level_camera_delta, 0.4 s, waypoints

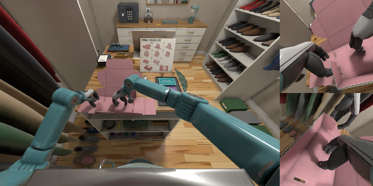R -125 533 351, 9 100 -1, -98 9 18, 40, tips 15 19 125, 21 75 125, 4 74 125. L -276 492 338, 13 99 3, 20 0 -98, 41, tips 14 -19 124, 21 -74 125, 4 -75 125. Base. Head 0 50. Camera 553, 0 77 64, 100 0 0

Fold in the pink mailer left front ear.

R502505498499501499499t500500500i501500500m500500500 L545507486500500500499t502499500i500499500 B500499500 E500500
